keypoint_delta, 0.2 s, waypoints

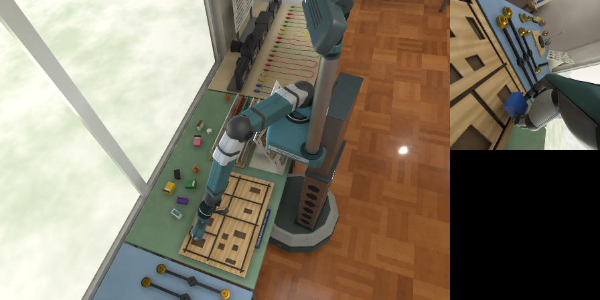R -303 1347 475, -37 91 16, -37 1 -93, 20, tips 15 23 124, 15 72 125, 6 45 63. Base. Camera 2203, -10 82 57, 99 12 0

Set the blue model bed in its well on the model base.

R500520474492501482505500509t501517495i502482496m500500501 B500500500
